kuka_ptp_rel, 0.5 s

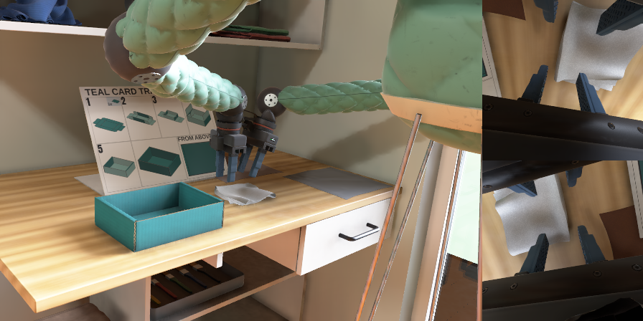R joints 34 53 -53 94 73 -67 -49, 738 -347 856, 7 34 -94, 98 -21 0, 45. L joints 65 -3 -95 64 68 -76 -31, 754 -271 851, 0 0 -100, -98 22 0, 44. Torso joints 884. Base. Camera -83 670 1221, 62 -74 -25, -75 -65 7

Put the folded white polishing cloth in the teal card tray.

R: PTP_REL {A1 -0.81, A2 -1.51, A3 -0.65, A4 -2.49, A5 -1.51, A6 1.54, A7 -1.12}
R: GRIP(32.7)
L: PTP_REL {A1 -1.71, A2 -0.94, A3 -0.29, A4 -3.13, A5 -0.90, A6 1.57, A7 -1.11}
L: GRIP(36.0)
